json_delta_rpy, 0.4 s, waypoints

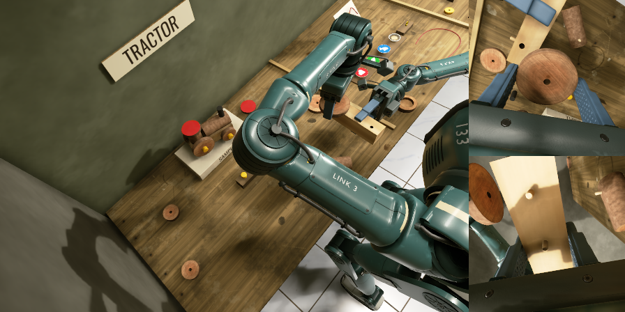R 317 -12 140, 3 100 0, -1 0 -100, 47. L 378 25 216, 0 0 -100, -27 96 0, 73. Base. Camera 140 469 827, 45 -24 -86, -68 -72 -16

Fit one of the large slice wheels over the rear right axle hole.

{"right": {"position": {"x": -0.1, "y": 0.0, "z": 0.3}, "rotation": {"roll": -0.1, "pitch": -0.1, "yaw": -0.1}, "grip": 0.34}, "left": {"position": {"x": -6.4, "y": -35.2, "z": -5.6}, "rotation": {"roll": 0.0, "pitch": 0.5, "yaw": 0.0}, "grip": 0.57}, "base": {"forward": -0.2, "left": 0.0, "turn_left": 0.0}}
